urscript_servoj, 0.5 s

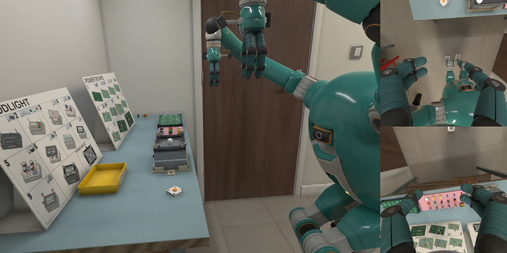R joints 144 71 -75 82 -67 115 138, 520 -234 271, 1 0 -100, 0 100 0, 72, tips 0 -50 145, 12 39 141, -12 39 141. L joints 163 71 -89 84 -54 115 -37, 462 207 334, 1 0 -100, 0 -100 0, 73, tips 0 50 146, 12 -39 142, -12 -39 142. Torso joints 317. Base. Camera 590 774 365, 4 -96 -28, -100 -3 -3
servoj([2.5149, 1.2474, -1.3082, 1.4332, -1.1734, 2.0013, 2.4104]) # right
rq_move(108) # right
set_thumb([0.000, -0.050, 0.145]) # right
set_index([0.012, 0.039, 0.141]) # right
set_middle([-0.012, 0.039, 0.141]) # right
servoj([2.8430, 1.2417, -1.5517, 1.4703, -0.9486, 2.0051, -0.6394]) # left
rq_move(108) # left
set_thumb([0.000, 0.050, 0.146]) # left
set_index([0.012, -0.039, 0.142]) # left
set_middle([-0.012, -0.039, 0.142]) # left
set_torso([0.317])
set_base([0.000, 0.000, 0.0000])

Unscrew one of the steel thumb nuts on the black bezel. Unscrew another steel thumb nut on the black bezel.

servoj([2.5149, 1.2466, -1.3084, 1.4318, -1.1728, 2.0024, 2.4102]) # right
rq_move(175) # right
set_thumb([0.000, -0.030, 0.130]) # right
set_index([0.012, 0.024, 0.131]) # right
set_middle([-0.012, 0.024, 0.131]) # right
servoj([2.8427, 1.2411, -1.5520, 1.4690, -0.9480, 2.0062, -0.6395]) # left
rq_move(172) # left
set_thumb([0.000, 0.031, 0.130]) # left
set_index([0.012, -0.025, 0.130]) # left
set_middle([-0.012, -0.025, 0.130]) # left
set_base([0.124, -0.026, 0.0542])
